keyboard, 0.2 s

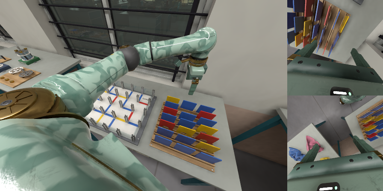R 529 131 -95, 0 100 0, -76 0 65, 110. L 240 341 388, 9 100 -2, 19 0 98, 110. Base. Head 41 48. Camera 592, 0 74 67, 100 0 0

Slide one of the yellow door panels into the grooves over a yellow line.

L> a21 f39 w26 i1 e5 j3
